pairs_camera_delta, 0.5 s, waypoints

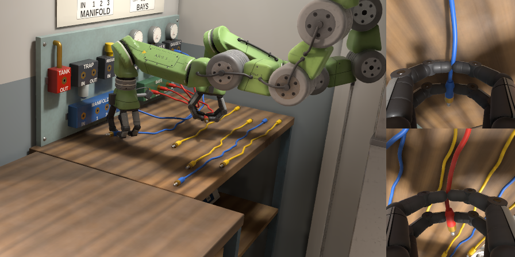R 39 -25 1734, -14 94 32, 99 15 2, 0, tips 18 -11 129, 18 3 129, -18 11 128, -18 -13 129. L -207 23 1639, -8 94 32, 55 31 -77, 0, tips 19 8 130, 18 -6 130, -18 -12 128, -18 11 128. Base. Camera 589, 9 -94 -32

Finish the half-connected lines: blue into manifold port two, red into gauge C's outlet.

R: position x=+5 y=-134 z=+37 rotation rx=-4.3 ry=+17.3 rz=+16.8 thumb thumb_x=+1 thumb_y=+17 thumb_z=-13 index index_x=+0 index_y=-28 index_z=-25 middle middle_x=+0 middle_y=-26 middle_z=-20 ring ring_x=+0 ring_y=+28 ring_z=-22 | L: position x=+8 y=-52 z=+9 rotation rx=+1.3 ry=+14.8 rz=+6.2 thumb thumb_x=+0 thumb_y=-18 thumb_z=-14 index index_x=+0 index_y=+27 index_z=-23 middle middle_x=+0 middle_y=+27 middle_z=-19 ring ring_x=+0 ring_y=-26 ring_z=-20 | base forward=+0 left=+0 turn_left=+0.0
